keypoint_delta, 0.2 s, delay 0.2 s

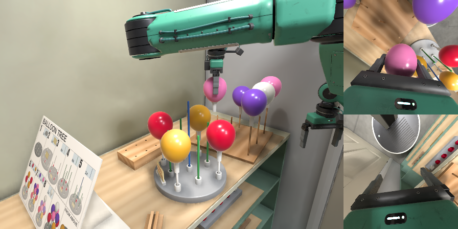R 536 447 709, 0 100 0, -100 0 -1, 110. L 168 258 867, 0 100 0, -14 -1 -99, 81. Base. Camera 569, -2 39 92, 100 5 0

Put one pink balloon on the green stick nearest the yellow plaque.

R500500500 L434438471502501506501500497 B500500500
